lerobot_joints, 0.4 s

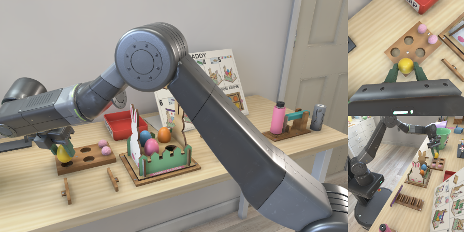R joints -49 55 52 -27 72 95, 619 403 843, 35 -27 -90, -61 -79 0, 42. Torso joints 309. Base. Camera -161 417 1269, 83 -39 -40, -43 -90 1
{"j1.pos": -48.8, "j2.pos": 55.5, "j3.pos": 52.3, "j4.pos": -27.4, "j5.pos": 72.4, "j6.pos": 94.8, "grip.pos": 38, "t1.pos": 309.4, "forward.pos": 0.0, "left.pos": 0.0, "turn_left.pos": 0.0}

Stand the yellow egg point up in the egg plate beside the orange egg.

{"j1.pos": -50.2, "j2.pos": 44.4, "j3.pos": 63.9, "j4.pos": -27.3, "j5.pos": 72.7, "j6.pos": 96.3, "grip.pos": 34, "t1.pos": 309.4, "forward.pos": 0.0, "left.pos": -0.1, "turn_left.pos": 0.0}
